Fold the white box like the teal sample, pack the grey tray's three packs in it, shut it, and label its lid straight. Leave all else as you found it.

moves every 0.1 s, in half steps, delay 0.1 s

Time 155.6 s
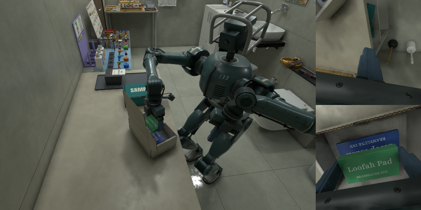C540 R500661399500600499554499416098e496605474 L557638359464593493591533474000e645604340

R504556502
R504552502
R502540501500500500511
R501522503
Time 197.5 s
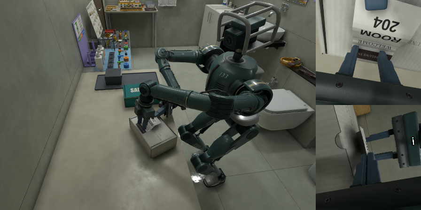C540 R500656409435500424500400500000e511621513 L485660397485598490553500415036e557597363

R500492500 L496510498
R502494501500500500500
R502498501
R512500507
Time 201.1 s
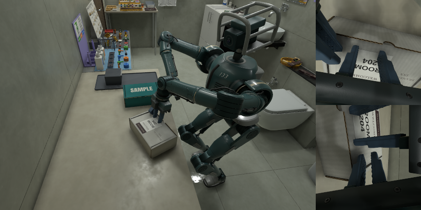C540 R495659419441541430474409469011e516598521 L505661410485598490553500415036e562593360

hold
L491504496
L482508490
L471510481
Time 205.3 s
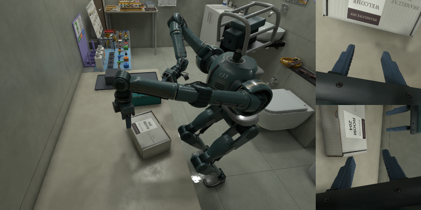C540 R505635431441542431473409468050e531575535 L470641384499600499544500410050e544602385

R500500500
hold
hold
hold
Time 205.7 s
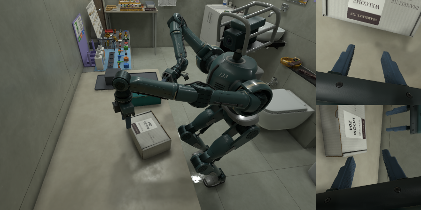C540 R505635431441542431473409469050e531575535 L470641384499600499544500410050e544602385

hold
hold
hold
hold
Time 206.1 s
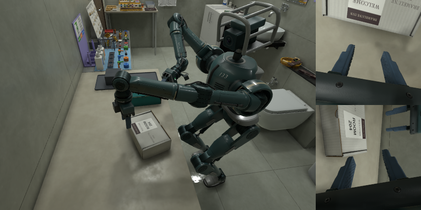C540 R505635431441542431473409469050e531575535 L470641384498600499544500410050e544602385

done
